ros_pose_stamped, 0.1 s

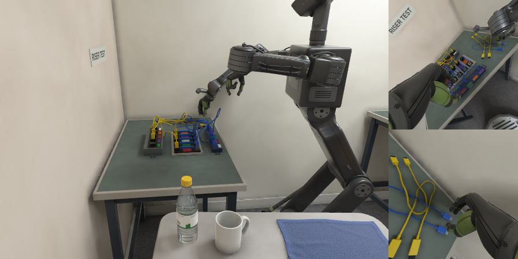R 539 -393 53, 7 3 -100, 49 -87 1, 30, tips 15 24 124, 23 69 125, 6 70 126, -10 40 66, -21 39 60. L 362 -68 265, 1 -3 -100, -99 10 -1, 16, tips 15 -25 124, 15 -69 126, 6 -44 74, -10 -40 66, -22 -39 60. Base. Camera 431 1223 553, 10 -93 -35, -100 -10 -1
right_pose: {position: {x: 0.5393, y: -0.3930, z: 0.0532}, orientation: {x: -0.967, y: -0.253, z: -0.040, w: 0.004}}
right_gripper: {position: 0.0301}
right_thumb: {thumb_x: 0.0149, thumb_y: 0.0242, thumb_z: 0.1244}
right_index: {index_x: 0.0234, index_y: 0.0690, index_z: 0.1251}
right_middle: {middle_x: 0.0063, middle_y: 0.0695, middle_z: 0.1255}
right_ring: {ring_x: -0.0098, ring_y: 0.0402, ring_z: 0.0660}
right_little: {little_x: -0.0215, little_y: 0.0390, little_z: 0.0597}
left_pose: {position: {x: 0.3619, y: -0.0682, z: 0.2653}, orientation: {x: 0.670, y: -0.743, z: 0.013, w: 0.006}}
left_gripper: {position: 0.0160}
left_thumb: {thumb_x: 0.0151, thumb_y: -0.0255, thumb_z: 0.1243}
left_index: {index_x: 0.0154, index_y: -0.0690, index_z: 0.1258}
left_middle: {middle_x: 0.0060, middle_y: -0.0439, middle_z: 0.0741}
left_ring: {ring_x: -0.0102, ring_y: -0.0399, ring_z: 0.0659}
left_little: {little_x: -0.0216, little_y: -0.0386, little_z: 0.0599}
base: {forward: 0.0000, left: 0.0000, turn_left: 0.000}

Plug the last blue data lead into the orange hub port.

right_pose: {position: {x: 0.5447, y: -0.4034, z: 0.0367}, orientation: {x: -0.966, y: -0.257, z: -0.026, w: 0.006}}
right_gripper: {position: 0.0202}
right_thumb: {thumb_x: 0.0159, thumb_y: 0.0332, thumb_z: 0.1234}
right_index: {index_x: 0.0234, index_y: 0.0660, index_z: 0.1251}
right_middle: {middle_x: 0.0063, middle_y: 0.0655, middle_z: 0.1245}
right_ring: {ring_x: -0.0098, ring_y: 0.0402, ring_z: 0.0640}
right_little: {little_x: -0.0215, little_y: 0.0390, little_z: 0.0577}
left_gripper: {position: 0.0163}
left_thumb: {thumb_x: 0.0146, thumb_y: -0.0251, thumb_z: 0.1243}
left_index: {index_x: 0.0154, index_y: -0.0691, index_z: 0.1249}
left_middle: {middle_x: 0.0060, middle_y: -0.0441, middle_z: 0.0743}
left_ring: {ring_x: -0.0103, ring_y: -0.0402, ring_z: 0.0653}
left_little: {little_x: -0.0212, little_y: -0.0391, little_z: 0.0595}
base: {forward: 0.0001, left: -0.0001, turn_left: 0.000}
